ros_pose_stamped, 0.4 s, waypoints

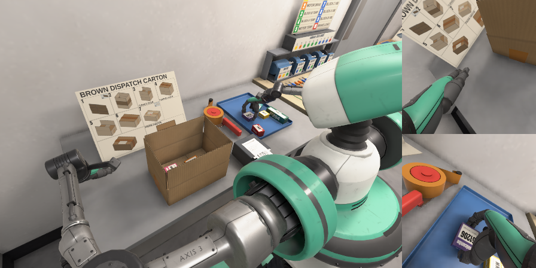R 581 -320 22, -5 14 -99, 100 -3 -6, 58, tips 15 9 124, 24 80 125, 6 83 125, -10 40 66, -21 39 60. L 461 499 83, -21 10 -97, -90 37 23, 30, tips 55 -104 74, 27 -144 97, 5 -153 102, -17 -145 97, -39 -123 85. Base. Camera -10 469 692, 59 -46 -66, -56 -82 7
right_pose: {position: {x: 0.5808, y: -0.3205, z: 0.0220}, orientation: {x: -0.718, y: -0.692, z: -0.028, w: 0.069}}
right_gripper: {position: 0.0579}
right_thumb: {thumb_x: 0.0150, thumb_y: 0.0090, thumb_z: 0.1243}
right_index: {index_x: 0.0237, index_y: 0.0804, index_z: 0.1253}
right_middle: {middle_x: 0.0062, middle_y: 0.0834, middle_z: 0.1250}
right_ring: {ring_x: -0.0099, ring_y: 0.0402, ring_z: 0.0658}
right_little: {little_x: -0.0214, little_y: 0.0395, little_z: 0.0597}
left_pose: {position: {x: 0.4610, y: 0.4987, z: 0.0827}, orientation: {x: 0.551, y: -0.826, z: -0.102, w: 0.060}}
left_gripper: {position: 0.0298}
left_thumb: {thumb_x: 0.0552, thumb_y: -0.1037, thumb_z: 0.0743}
left_index: {index_x: 0.0268, index_y: -0.1437, index_z: 0.0965}
left_middle: {middle_x: 0.0045, middle_y: -0.1533, middle_z: 0.1023}
left_ring: {ring_x: -0.0174, ring_y: -0.1451, ring_z: 0.0971}
left_little: {little_x: -0.0395, little_y: -0.1230, little_z: 0.0849}
base: {forward: 0.0000, left: 0.0000, turn_left: 0.000}

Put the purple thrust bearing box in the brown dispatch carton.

right_pose: {position: {x: 0.5806, y: -0.3204, z: 0.0274}, orientation: {x: -0.718, y: -0.692, z: -0.028, w: 0.070}}
right_gripper: {position: 0.0521}
right_thumb: {thumb_x: 0.0150, thumb_y: 0.0148, thumb_z: 0.1243}
right_index: {index_x: 0.0237, index_y: 0.0797, index_z: 0.1252}
right_middle: {middle_x: 0.0063, middle_y: 0.0803, middle_z: 0.1249}
right_ring: {ring_x: -0.0099, ring_y: 0.0402, ring_z: 0.0654}
right_little: {little_x: -0.0210, little_y: 0.0395, little_z: 0.0595}
left_pose: {position: {x: 0.4610, y: 0.4986, z: 0.0828}, orientation: {x: 0.551, y: -0.826, z: -0.102, w: 0.060}}
left_thumb: {thumb_x: 0.0549, thumb_y: -0.1035, thumb_z: 0.0748}
left_index: {index_x: 0.0268, index_y: -0.1428, index_z: 0.0974}
left_ring: {ring_x: -0.0174, ring_y: -0.1455, ring_z: 0.0968}
left_little: {little_x: -0.0399, little_y: -0.1228, little_z: 0.0853}
base: {forward: 0.0001, left: -0.0002, turn_left: 0.000}
